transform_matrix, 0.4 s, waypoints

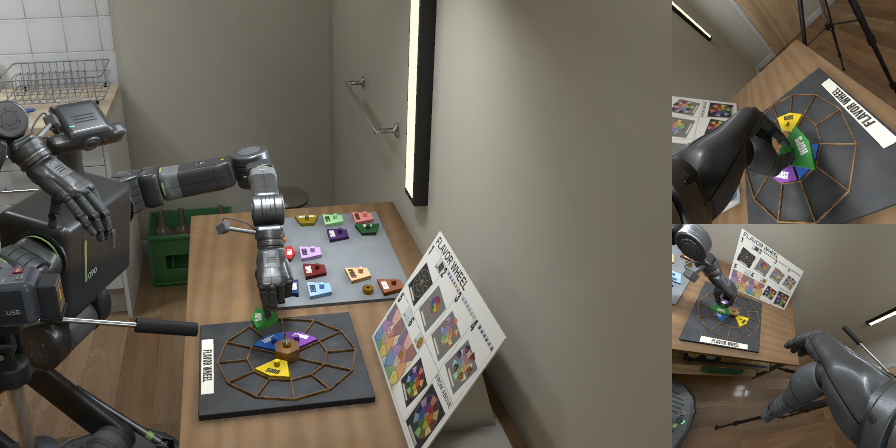R 267 -275 394, -1 1 -100, 100 0 -1, 96, tips 15 -12 123, 21 106 124, 4 106 125, -13 107 122, -28 104 102. L 531 -31 108, -1 0 -100, -41 91 1, 2, tips 15 -35 124, 16 -57 125, 7 -45 63, -10 -42 56, -22 -42 51. Base. Camera 1083 -1360 997, -26 87 -43, 96 28 -1
right matrix: -0.001 1.000 -0.008 0.267 1.000 0.001 0.006 -0.275 0.006 -0.008 -1.000 0.394; gripper: 0.096; thumb: 0.015 -0.012 0.123; index: 0.021 0.106 0.124; middle: 0.004 0.106 0.125; ring: -0.013 0.107 0.122; little: -0.028 0.104 0.102
left matrix: -0.910 -0.414 -0.010 0.531 -0.414 0.910 0.004 -0.031 0.007 0.008 -1.000 0.108; gripper: 0.002; thumb: 0.015 -0.035 0.124; index: 0.016 -0.057 0.125; middle: 0.007 -0.045 0.063; ring: -0.010 -0.042 0.056; little: -0.022 -0.042 0.051
base: 0.000 0.000 0.000

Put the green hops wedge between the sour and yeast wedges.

right matrix: -0.001 1.000 -0.008 0.266 1.000 0.001 0.007 -0.275 0.007 -0.008 -1.000 0.394
left matrix: -0.909 -0.416 -0.004 0.540 -0.416 0.909 0.001 -0.091 0.003 0.003 -1.000 0.089; gripper: 0.000; thumb: 0.016 -0.046 0.121; index: 0.018 -0.046 0.122; ring: -0.011 -0.042 0.056; little: -0.022 -0.042 0.050
